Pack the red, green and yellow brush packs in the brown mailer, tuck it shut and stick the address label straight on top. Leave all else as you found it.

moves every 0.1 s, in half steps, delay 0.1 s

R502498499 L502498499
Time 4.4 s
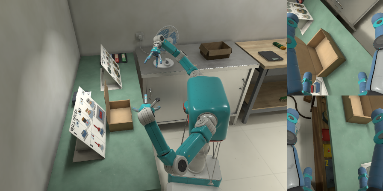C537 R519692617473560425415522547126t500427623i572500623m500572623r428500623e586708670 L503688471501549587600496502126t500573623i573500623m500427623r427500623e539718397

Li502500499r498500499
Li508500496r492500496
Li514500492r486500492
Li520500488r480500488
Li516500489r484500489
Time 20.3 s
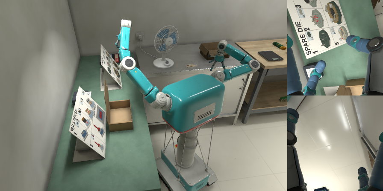C537 R666724647500600500589500546126t500427623i594500610m500572623r406500610e717701607 L460658634478588542589500546050t500532623i592500612m500468623r408500612e472658558

B564467450
R502498499 L501498502 B567467447
B567466448
B566465450
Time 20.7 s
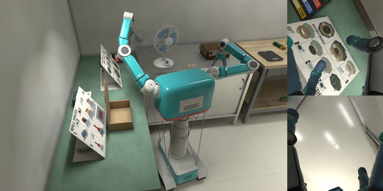C537 R674724656500600500597500526126t500427623i594500610m500572623r406500610e715702605 L470658687488588545596500526050t500532623i592500612m500468623r408500612e465658609

B564463454
R500498500 B559462459
B552461465
B545460474
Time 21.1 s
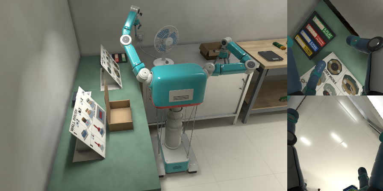C537 R681724663500600500600500507126t500427623i594500610m500572623r406500610e712702606 L487658732496588547600500508050t500532623i592500612m500468623r408500612e468658656

B536459484
L498496496 B526458494
R500496496 B516457504
hold
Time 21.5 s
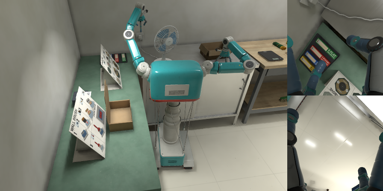C537 R685724666500600500600500498126t500427623i594500610m500572623r406500610e711702605 L497659752500588547600500499050t500532623i592500612m500468623r408500612e471658678

hold
R497496499 L493496495
hold
L507498501
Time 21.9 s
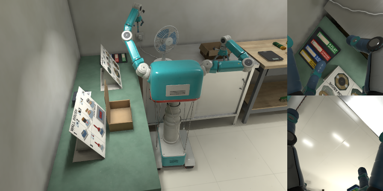C537 R683724670500600500600500503126t500427623i594500610m500572623r406500610e711701611 L491658747498588547600500503050t500532623i592500612m500468623r408500612e468658672

hold
hold
hold
hold
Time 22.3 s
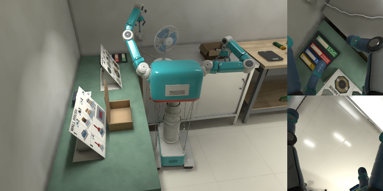C537 R683724668500600500600500502126t500427623i594500610m500572623r406500610e711701609 L493658748499588547600500502050t500532623i592500612m500468623r408500612e469658674

hold
L491510500497500499500 B500500500
L483526502
L476548502493500499500
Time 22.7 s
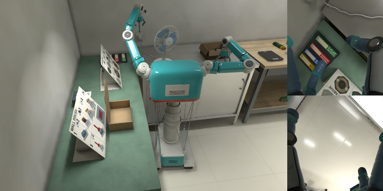C537 R684724665500600500600500500126t500427623i594500610m500572623r406500610e711701606 L493661748500589546600500500050t500532623i592500612m500468623r408500612e468660674

R498498508500498500500 L448566510489494497500
R495498512 L440584514487494498500
R499496498 L447582506489496497500
R503496489 L454582507489498497500
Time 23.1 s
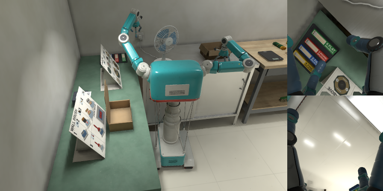C537 R683724669500600500600500502126t500427623i594500610m500572623r406500610e711701610 L480678750499592538600498505050t500532623i592500612m500468623r408500612e457668674

R503498494500502500500 L452586517487498498500e469536501
R501500497 L450588520487498498500
L449586514487498498500
L447586511487496498500
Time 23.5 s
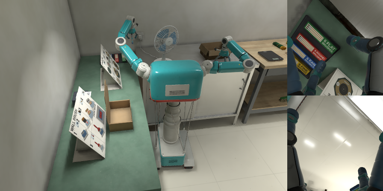C537 R683724668500600500600500501126t500427623i594500610m500572623r406500610e711701609 L470697753501596529600497507050t500532623i592500612m500468623r408500612e450677675

L446586513487496498500
L447586515487496498500
L446586513487498498500
L448586512489498497500
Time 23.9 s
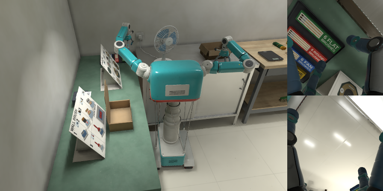C537 R683724668500600500600500501126t500427623i594500610m500572623r406500610e711701609 L458717756502598520599496510050t500532623i592500612m500468623r408500612e447686677

L448584512489496497500e499534514
L450580513487496498500e510532518
L456572510490498499500
L468554508493498499500
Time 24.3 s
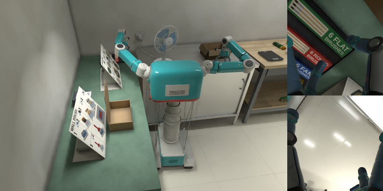C537 R683724668500600500600500501126t500427623i594500610m500572623r406500610e711701609 L447735759504599511599495513050t500532623i592500612m500468623r408500612e448693681

R499496498 L477532503496498500500
L489512501
L497502499
hold
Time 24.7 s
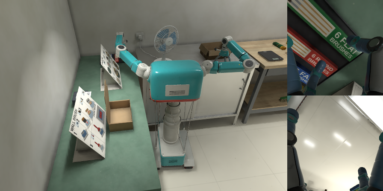C537 R683724668500600500600500501126t500427623i594500610m500572623r406500610e711701609 L444740759504599509599495514050t500532623i592500612m500468623r408500612e449696683

hold
hold
hold
hold
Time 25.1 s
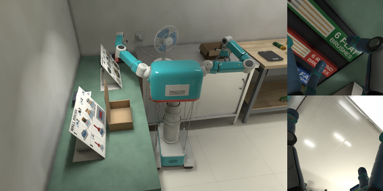C537 R683724668500600500600500501126t500427623i594500610m500572623r406500610e711701609 L444740759504599509599495514050t500532623i592500612m500468623r408500612e449696682

L502496499
hold
hold
hold
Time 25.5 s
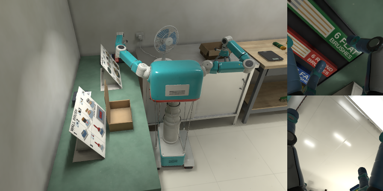C537 R683724668500600500600500501126t500427623i594500610m500572623r406500610e711701609 L445740759504599509599495514050t500532623i592500612m500468623r408500612e449696682

L500508504
L500520509
L502536512497500499500
L501542515
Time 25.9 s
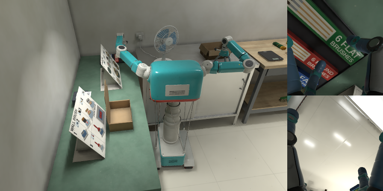C537 R683724668500600500600500501126t500427623i594500610m500572623r406500610e711701609 L445744761504600509599495514050t500532623i592500612m500468623r408500612e451698685

L500540513
L499534507
L499526503
L498520501
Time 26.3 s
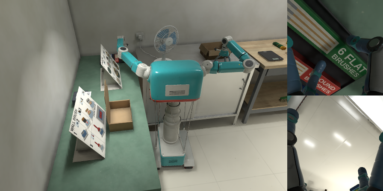C537 R683724668500600500600500501126t500427623i594500610m500572623r406500610e711701609 L445753763504600508599495514050t500532623i592500612m500468623r408500612e453703687

L500510500
hold
hold
Lt500496500m500504500
Lt500490500m500511500
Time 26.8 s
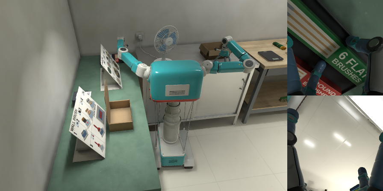C537 R683724668500600500600500501126t500427623i594500610m500572623r406500610e711701609 L445754763504600508599495514049t500531623i592500612m500468623r408500612e453704687

Lt500496499i503500497m500506499
Lt500490496i501500499m500515495r498500499
Lt500485493i499500501m500522490r501500501
Lt500484493i497500503m500522490r504500503
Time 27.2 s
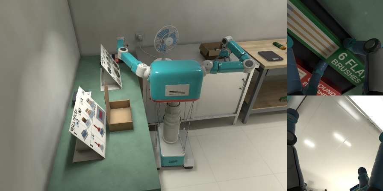C537 R683724668500600500600500501126t500427623i594500610m500572623r406500610e711701609 L445754763504600508599495514036t500525622i591500613m500476622r408500612e453704687

Lt500485494i496500503r506500504
Li496500503r506500504
L500498500i496500503
Lr506500504
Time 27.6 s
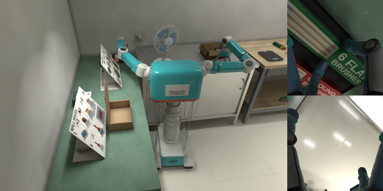C537 R683724668500600500600500501126t500427623i594500610m500572623r406500610e711701609 L445754763504600508599495514034t500524622i587500616m500476622r411500614e453704687

hold
L500496500
L499484498
L501468497
